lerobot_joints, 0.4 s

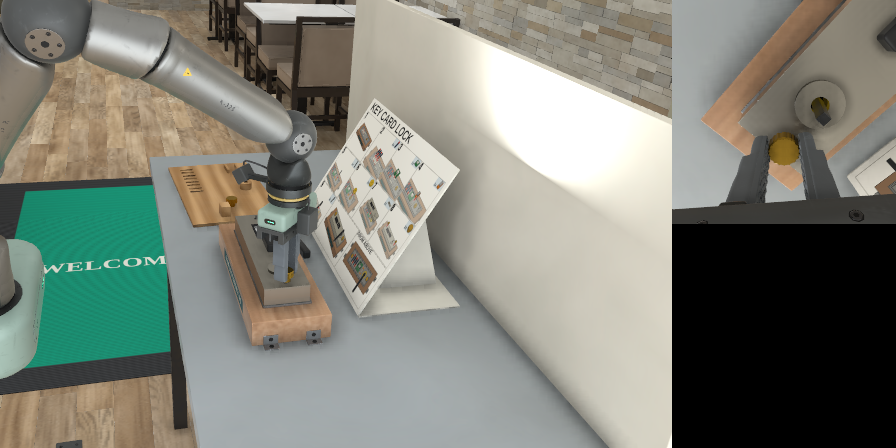R joints 49 35 50 104 -32 56 -123, 529 -100 102, 0 0 -100, 67 74 0, 23. Torso joints 511. Base. Camera 284 -1063 656, 29 86 -43, 95 -29 6
{"j1.pos": 49.2, "j2.pos": 34.9, "j3.pos": 50.3, "j4.pos": 104.3, "j5.pos": -32.1, "j6.pos": 56.0, "j7.pos": -123.5, "grip.pos": 21, "t1.pos": 511.4, "forward.pos": 0.0, "left.pos": 0.0, "turn_left.pos": 0.0}

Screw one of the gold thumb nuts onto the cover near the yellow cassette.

{"j1.pos": 48.7, "j2.pos": 35.0, "j3.pos": 50.1, "j4.pos": 104.6, "j5.pos": -32.3, "j6.pos": 55.8, "j7.pos": -122.9, "grip.pos": 0, "t1.pos": 511.2, "forward.pos": 0.0, "left.pos": 0.0, "turn_left.pos": 0.0}
